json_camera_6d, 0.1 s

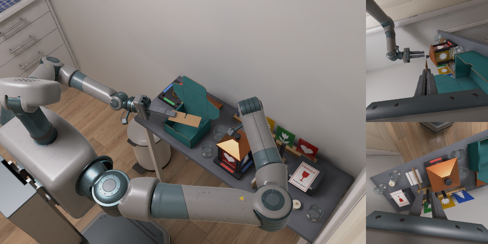R 281 75 1370, 25 45 86, -36 -78 51, 24. L -41 -29 1503, 94 24 -26, 10 50 86, 2. Base. Camera 1405, -7 -58 -81
{"right": {"position": [0.281, 0.075, 1.370], "rotation": [-0.897, 0.441, 0.033, -0.363, -0.777, 0.515], "gripper": 0.024}, "left": {"position": [-0.041, -0.029, 1.503], "rotation": [-0.339, 0.830, -0.443, 0.105, 0.501, 0.859], "gripper": 0.002}, "base": [0.000, 0.000, 0.000]}

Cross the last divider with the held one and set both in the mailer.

{"right": {"position": [0.318, 0.116, 1.409], "rotation": [-0.804, 0.591, -0.066, -0.549, -0.696, 0.462], "gripper": 0.024}, "left": {"position": [-0.040, -0.029, 1.503], "rotation": [-0.346, 0.439, -0.829, -0.083, 0.866, 0.493], "gripper": 0.000}, "base": [0.000, 0.000, 0.000]}
